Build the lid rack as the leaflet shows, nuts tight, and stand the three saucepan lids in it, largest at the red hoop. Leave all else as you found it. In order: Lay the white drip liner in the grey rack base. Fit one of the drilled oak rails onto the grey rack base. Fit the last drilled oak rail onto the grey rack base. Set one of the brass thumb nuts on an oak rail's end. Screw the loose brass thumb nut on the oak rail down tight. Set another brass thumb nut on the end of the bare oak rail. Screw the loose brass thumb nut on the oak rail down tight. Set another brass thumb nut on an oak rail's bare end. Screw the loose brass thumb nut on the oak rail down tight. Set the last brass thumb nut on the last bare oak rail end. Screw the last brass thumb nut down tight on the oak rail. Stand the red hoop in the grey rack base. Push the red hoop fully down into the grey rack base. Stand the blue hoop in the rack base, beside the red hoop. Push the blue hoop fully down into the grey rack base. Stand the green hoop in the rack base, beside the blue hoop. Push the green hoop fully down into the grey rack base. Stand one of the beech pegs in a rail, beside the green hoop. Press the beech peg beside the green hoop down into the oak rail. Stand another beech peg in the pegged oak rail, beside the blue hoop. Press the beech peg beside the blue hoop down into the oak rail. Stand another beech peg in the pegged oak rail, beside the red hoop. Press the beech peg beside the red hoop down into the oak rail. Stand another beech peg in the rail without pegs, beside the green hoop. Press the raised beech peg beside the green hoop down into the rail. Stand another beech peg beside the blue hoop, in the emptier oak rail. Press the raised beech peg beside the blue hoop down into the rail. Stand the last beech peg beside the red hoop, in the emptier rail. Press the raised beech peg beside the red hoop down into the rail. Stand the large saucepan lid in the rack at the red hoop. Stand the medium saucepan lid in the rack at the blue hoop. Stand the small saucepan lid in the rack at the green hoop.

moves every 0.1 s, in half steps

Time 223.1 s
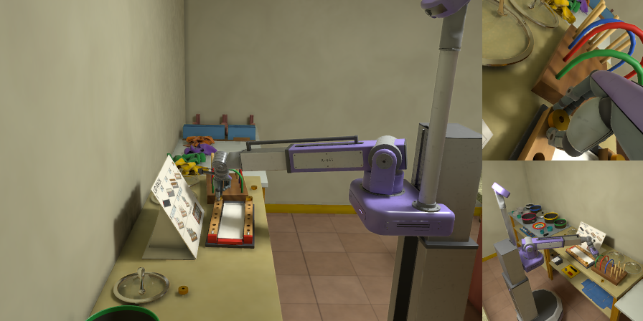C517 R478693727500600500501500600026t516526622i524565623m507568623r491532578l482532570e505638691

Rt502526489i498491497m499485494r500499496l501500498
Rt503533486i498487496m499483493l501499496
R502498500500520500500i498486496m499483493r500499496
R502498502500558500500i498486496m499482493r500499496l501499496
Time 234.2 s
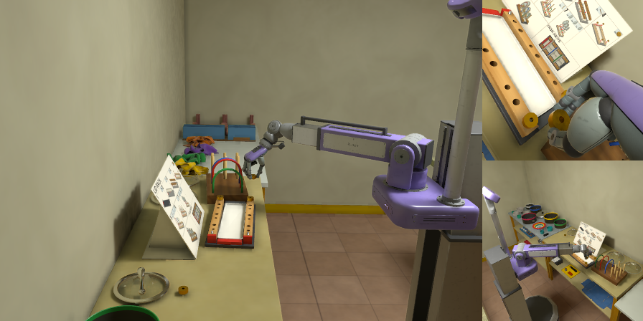C517 R516669727499600501410500455023t515527622i524565623m506566623r492528565l483531557e560618728

R492520366498408498500
R492520366498408498500
R492522364498408500500
R494522364498410500500
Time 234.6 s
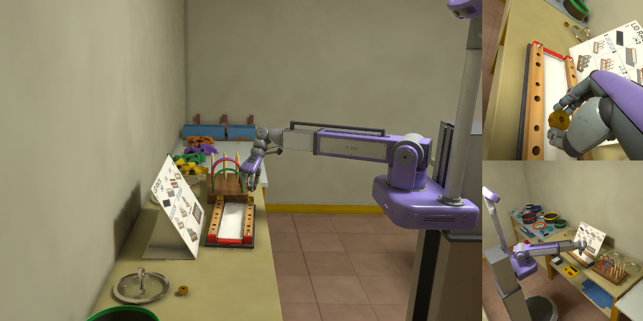C517 R514673704500600501447501415023t515527622i524565623m506566623r492528565l483531557e546622715

R494522366498410498500
R492520368498410498500
R492520366498410498500
R492522366498408498500
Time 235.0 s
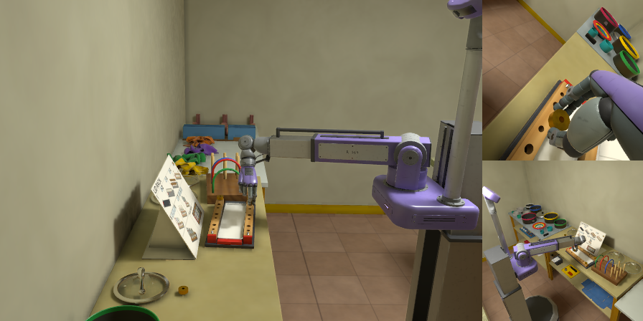C517 R513677678499600501505501400023t515527622i524565623m506566623r492528565l483531557e530625694

R492522366498410498500
R492520368498412498500
R495516384498422498500
R495512408500438500500
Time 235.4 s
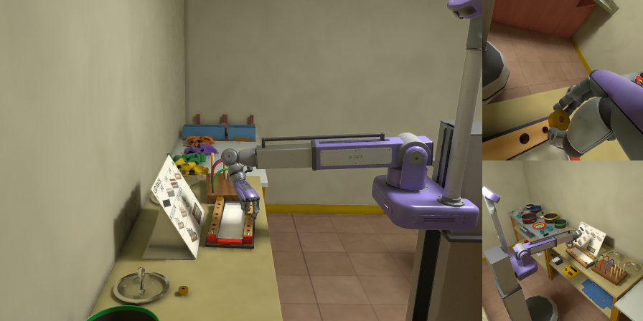C517 R511682649500600500566500425023t515527622i524565623m506566623r492528565l483531557e515629666

R498508442500460500500
hold
R502500496
R502498502498500500500
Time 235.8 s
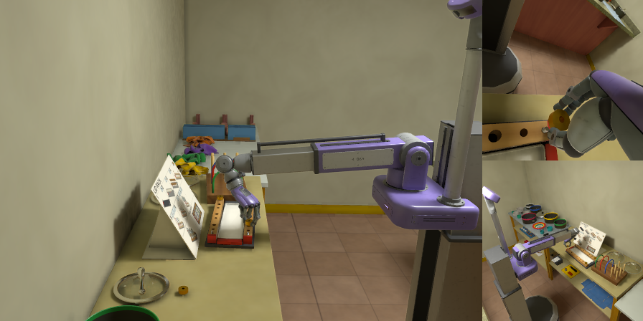C517 R511683642500600500579500438023t515527622i524565623m506566623r492528565l483531557e512630656

R502498502
hold
hold
Rt500513496i500495499m500493498r500501497
R502498504
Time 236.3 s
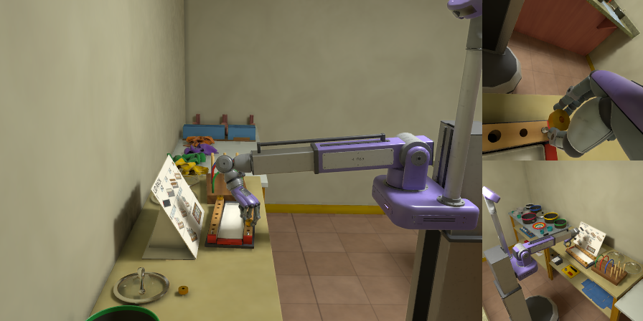C517 R511683642500600500579500438023t515527622i524565623m506566623r492529565l483531557e512630656

hold
hold
hold
R498512500500496500500
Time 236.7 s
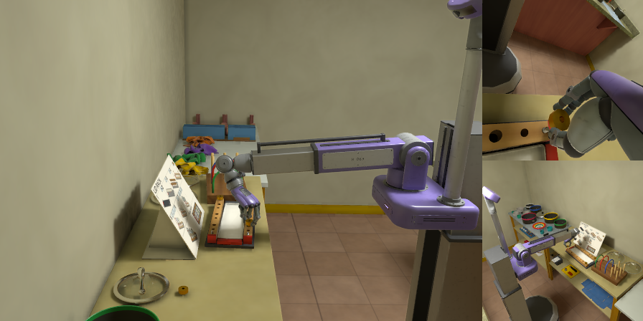C517 R511683642500600500579500438023t514527622i524565623m507567623r492529564l483531556e512630656

R496526498502492500500
R496532498502492500500
R498526498
R502518500
